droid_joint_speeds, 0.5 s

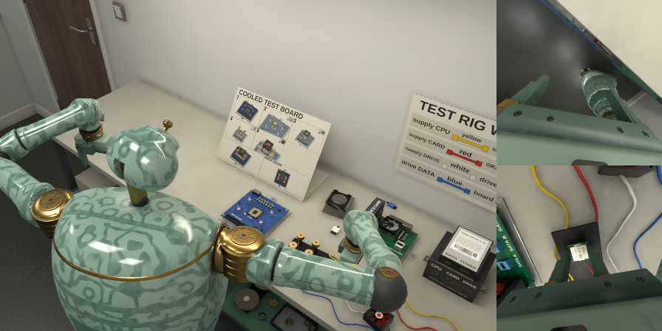R joints 89 97 -101 114 107 -85 -29, 327 -498 877, -1 0 -100, -95 32 1, 34. L joints 104 73 -80 121 146 -129 95, 396 340 1064, 0 0 -100, 0 -100 0, 110. Torso joints 308. Base. Camera -532 -437 1981, 73 22 -64, 27 -96 -2

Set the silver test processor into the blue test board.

[0.00, 0.00, 0.00, 0.00, 0.00, 0.00, 0.00, 0.77, 0.00, 0.00, 0.00, 0.00, 0.00, 0.00, 0.00, 0.00, 0.000, 0.000, 0.000, 0.000]
